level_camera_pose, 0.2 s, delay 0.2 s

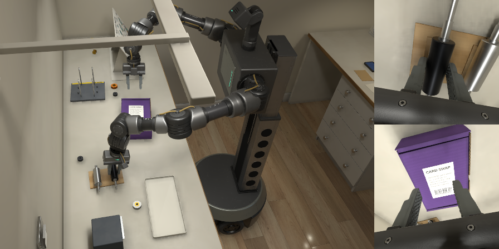R -187 1156 1479, 3 96 -27, 99 0 12, 50. L -239 1311 1043, -17 99 -4, -95 -17 -26, 32. Base. Camera 1341, 5 69 72, 100 -7 0
R453789620503596473599500512050 L440828511483599496405483474032 B500500500

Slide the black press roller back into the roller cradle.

L441828509483598495405483474027
